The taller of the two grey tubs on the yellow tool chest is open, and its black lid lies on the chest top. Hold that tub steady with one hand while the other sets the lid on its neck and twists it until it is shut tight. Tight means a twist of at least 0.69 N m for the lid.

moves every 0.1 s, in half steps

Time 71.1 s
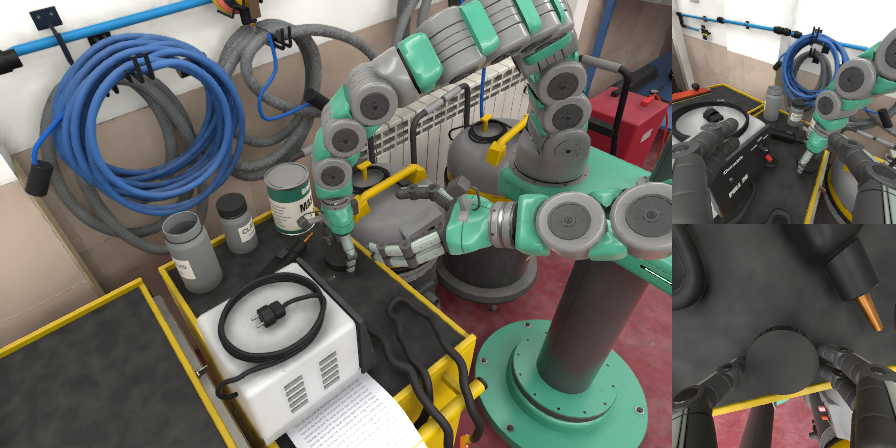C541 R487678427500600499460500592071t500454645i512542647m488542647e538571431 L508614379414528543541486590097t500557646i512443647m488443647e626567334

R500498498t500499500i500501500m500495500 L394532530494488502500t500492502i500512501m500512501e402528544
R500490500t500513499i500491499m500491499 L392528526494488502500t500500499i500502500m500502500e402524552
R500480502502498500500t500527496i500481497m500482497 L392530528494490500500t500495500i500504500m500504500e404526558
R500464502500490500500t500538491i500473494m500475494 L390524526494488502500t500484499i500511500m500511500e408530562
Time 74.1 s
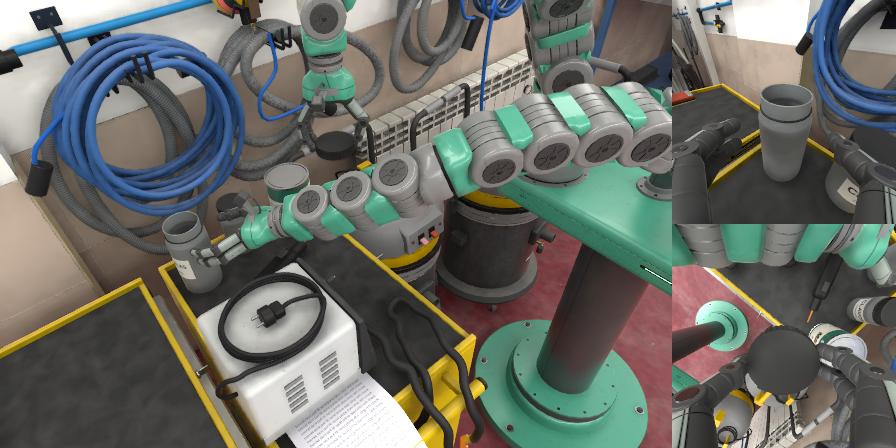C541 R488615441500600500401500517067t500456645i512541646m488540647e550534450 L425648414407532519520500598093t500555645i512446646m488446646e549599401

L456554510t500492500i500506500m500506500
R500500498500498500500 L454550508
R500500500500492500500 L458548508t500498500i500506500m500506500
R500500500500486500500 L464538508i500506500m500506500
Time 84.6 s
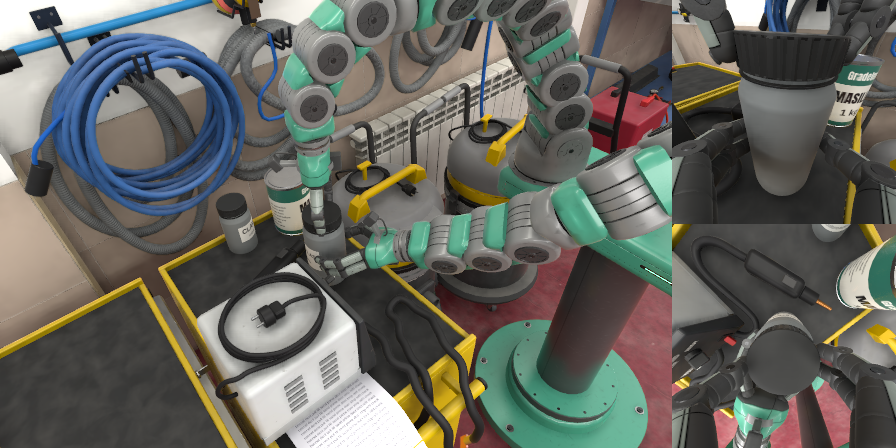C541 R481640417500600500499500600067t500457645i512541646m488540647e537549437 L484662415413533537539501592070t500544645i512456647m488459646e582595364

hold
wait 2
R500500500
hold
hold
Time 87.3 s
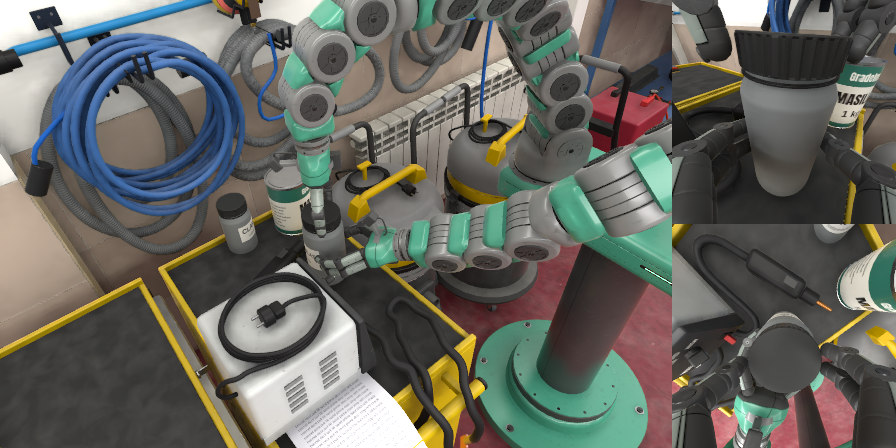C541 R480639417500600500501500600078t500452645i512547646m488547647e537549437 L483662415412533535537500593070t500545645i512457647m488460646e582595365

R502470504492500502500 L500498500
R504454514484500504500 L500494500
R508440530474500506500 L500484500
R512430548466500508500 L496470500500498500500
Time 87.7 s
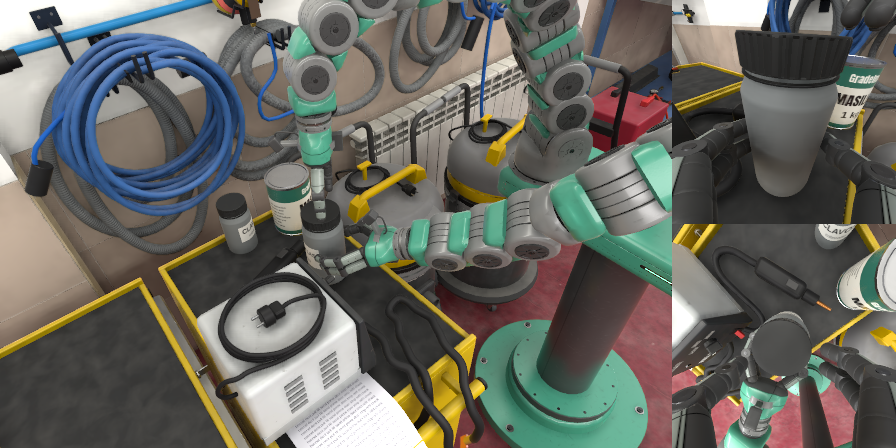C541 R481631420497599488500512599078t500452645i512547646m488547647e541541445 L483661415412533535537500593070t500545645i512457647m488460646e582594365

R518424568460500510500 L488454498500496500500
R518428570458500510500 L478438496500496500500
R518438564464500510500 L462426494500494500500
R514458550474500506500 L448420490500494500500
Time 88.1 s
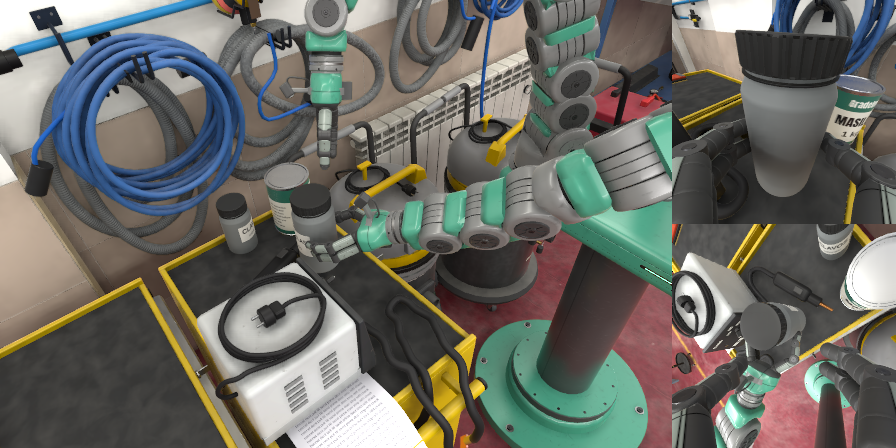C541 R485616433490591460499540592078t500452645i512547646m488547647e550529471 L479649415411533532534500594070t500545645i512457647m488460646e583585368

R506472530484500504500 L438420486500492502500e492468526
R504486516492500502500 L432434490500492500500e482480534
L422454492500492500500e462484550
L412478494500492502500t500466493i500532492m500528494
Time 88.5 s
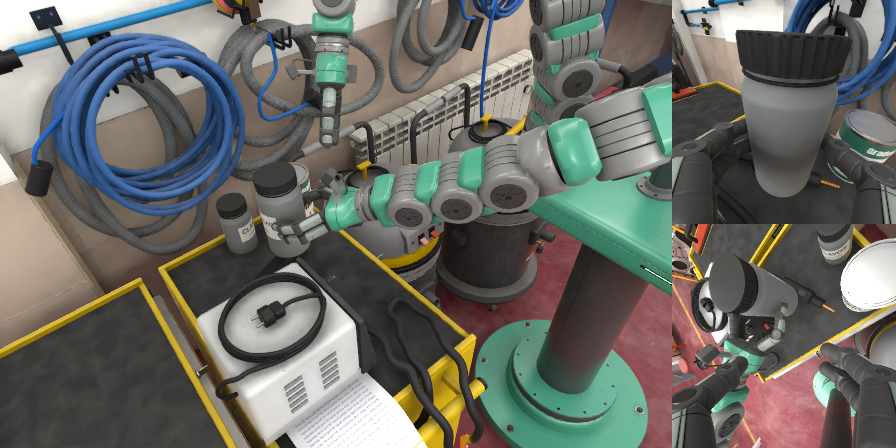C541 R486611437488587453497547588078t500452645i512547646m488547647e553527479 L464635412410533528530500595070t500545645i512457647m488460646e579579376

L406510498498492502500
L402528502498492502500e420534572
L402536504500492502500e420548568
R500500498 L406540508500494502500e424558560
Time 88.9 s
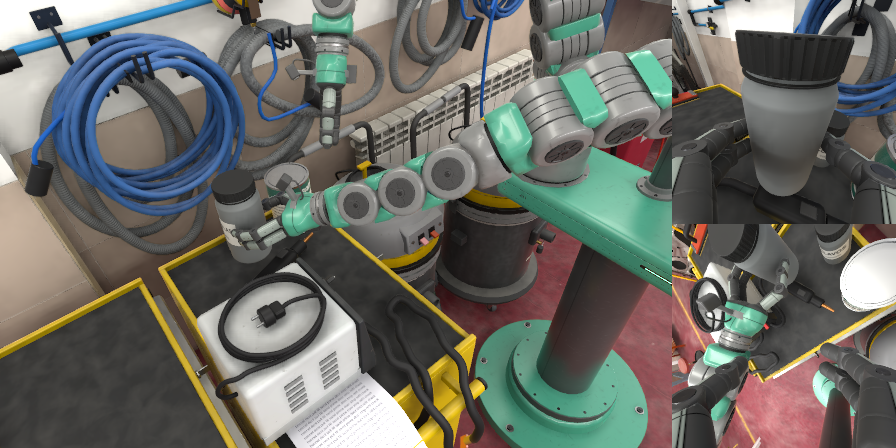C541 R486612437488588454498547588078t500452645i512547646m488547647e553527479 L444640413409533524525500597070t500545645i512457647m488460646e562584391

L410542506500494502500
L414546508500492502500
L420552510500492502500
L430554510500494502500
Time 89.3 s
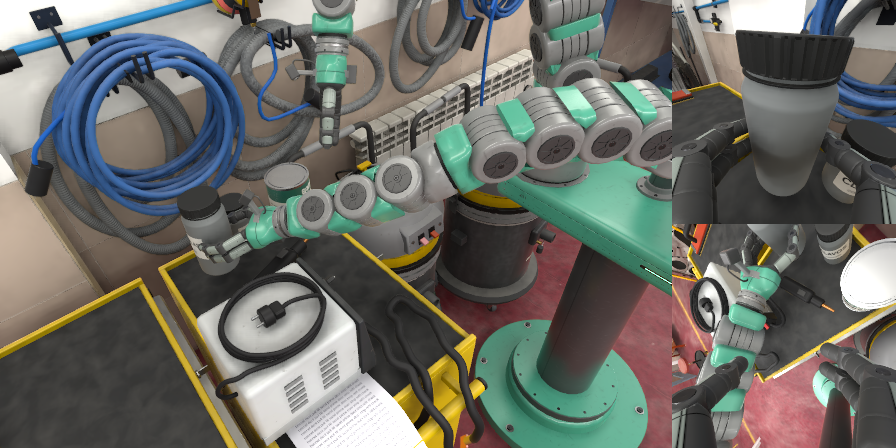C541 R486612437488588454498547588078t500452645i512547646m488547647e553527479 L426649415408533519521501598070t500545645i512458647m488460646e548598400

L448556506500494502500
L466554504
L480542502502498500500
R500500500 L492536498t500477497i500521496m500518497
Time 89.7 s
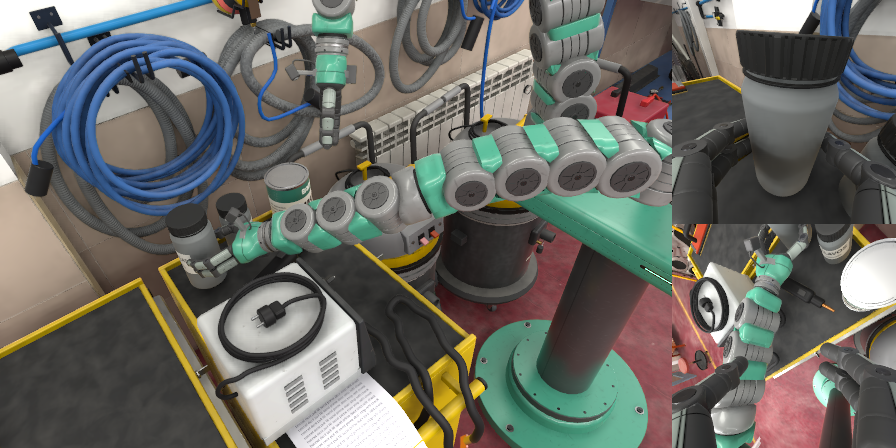C541 R486612437488588453498547588078t500452645i512547646m488547647e553527479 L418659416407533517518500598070t500545645i512458647m488460646e542612401

L498522498t500494500i500505500m500504500
L500512500t500501500i500499500m500499500
Lt500501500i500498500m500498500
Lt500501500i500498500m500498500
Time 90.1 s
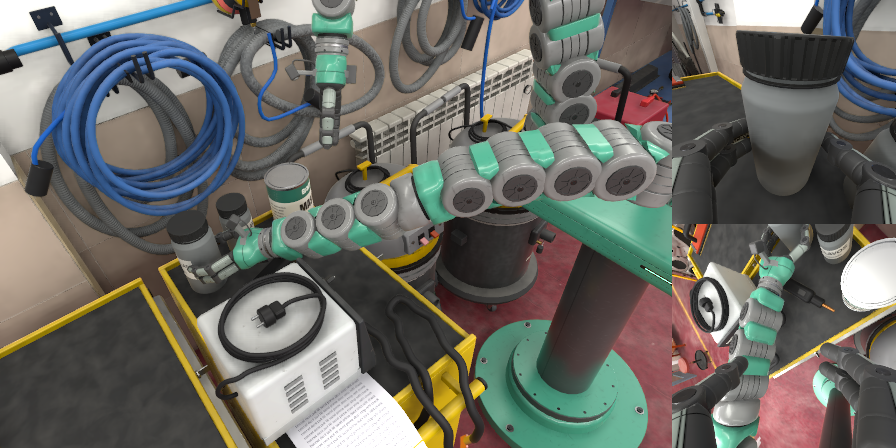C541 R486612437488588453498547588078t500452645i512547646m488547647e553527479 L418662415407533517518500598075t500548645i512455647m488458646e541614401

Lt500502500i500498500m500498500
L500502500t500506500i500494500m500491500
L504500500t500511500i500490500m500487500
L512494498t500507500
L524484494
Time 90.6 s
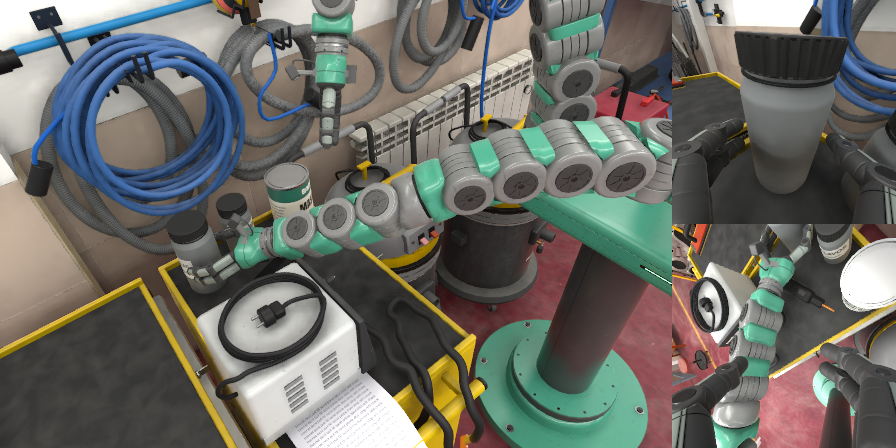C541 R486612437488588453498547588078t500452645i512547646m488547647e553527479 L419662415407533517518500598093t500556645i512447647m488447647e542613402

L536476492m500498500
L548466490500498500500
L558458490
L566454490
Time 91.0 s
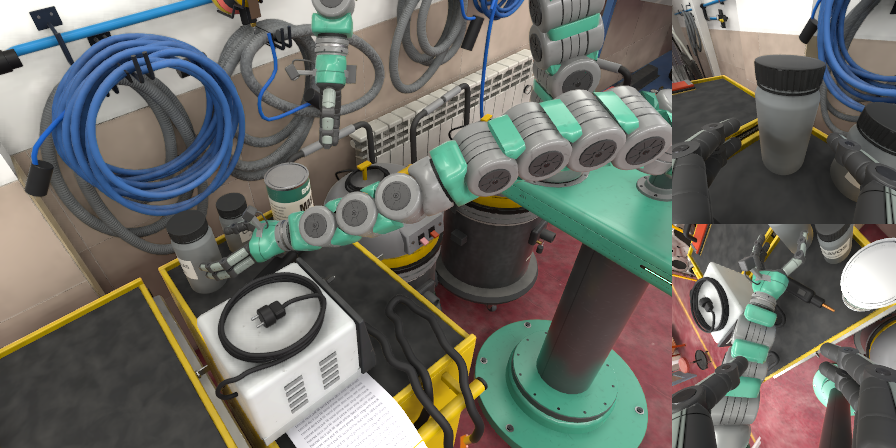C541 R486612437488588453498547588078t500452645i512547646m488547647e553527479 L429655413407532516517500599095t500556645i512445647m488445646e550603402

L564452488
L556456490
L544470494
L528478494
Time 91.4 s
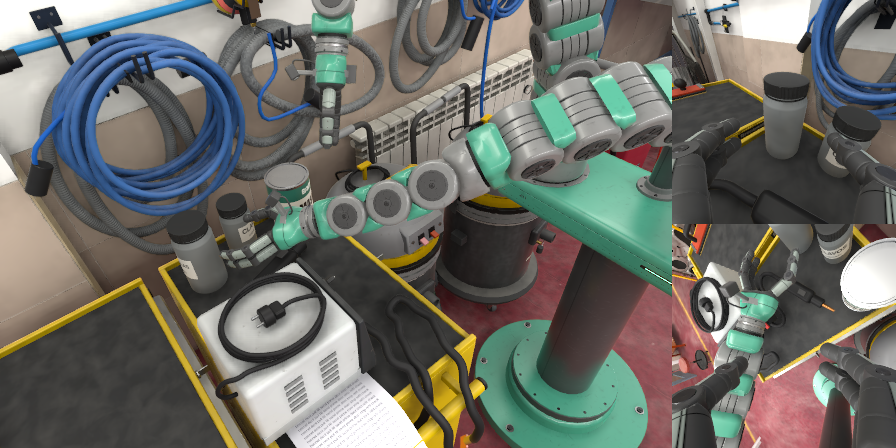C541 R486612437488588453498547588078t500452645i512547646m488547647e553527479 L441646411407532516517500598095t500556645i512445647m488445646e562594397

L512490494
L504494496
hold
hold
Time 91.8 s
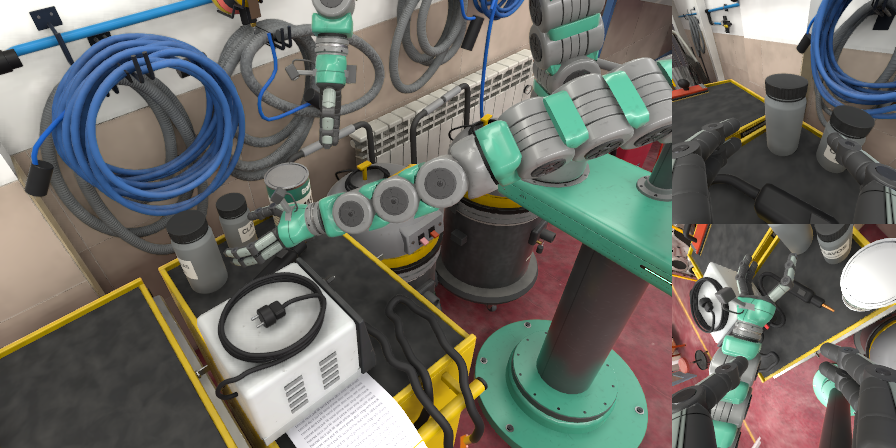C541 R486612437488588453498547588078t500452645i512547646m488547647e553527479 L443645411407533516517500599095t500556645i512445647m488445646e564593396

hold
hold
hold
L498498498
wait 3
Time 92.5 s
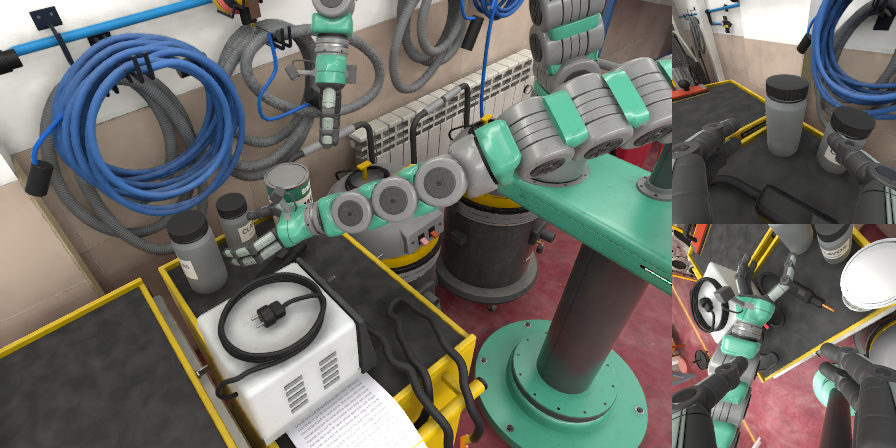C541 R486612437488588453498547588078t500452645i512547646m488547647e553527479 L443645411407533516517500599095t500556645i512445647m488445646e563593396

hold
hold
hold
hold
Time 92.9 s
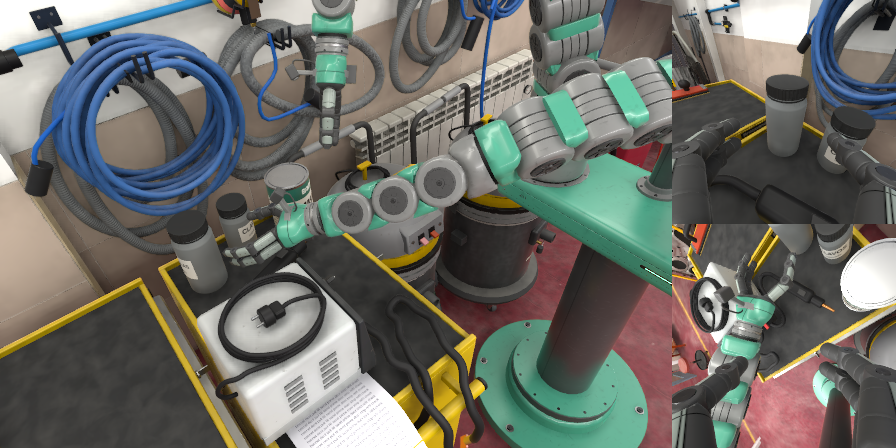C541 R486612437488588453498547588078t500452645i512547646m488547647e553527479 L443645411407533516517500599095t500556645i512445647m488445646e563593396

hold
hold
hold
hold
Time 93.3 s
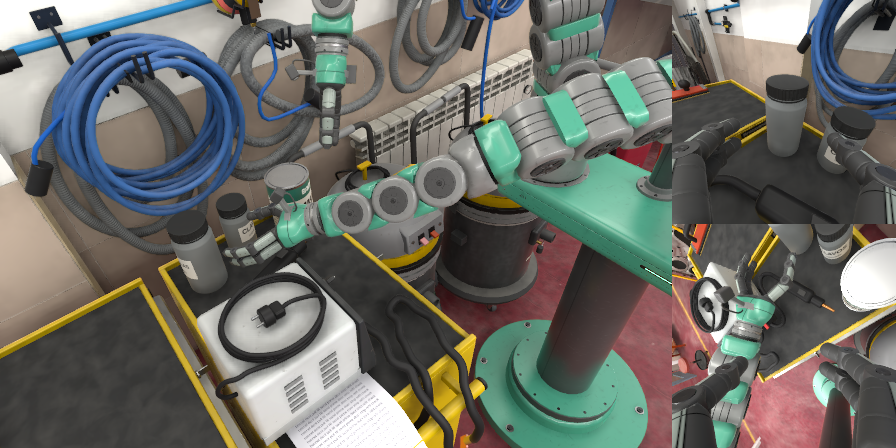C541 R486612437488588453498547588078t500452645i512547646m488547647e553527479 L443645411407533516517500599095t500556645i512445647m488445646e563593396

done
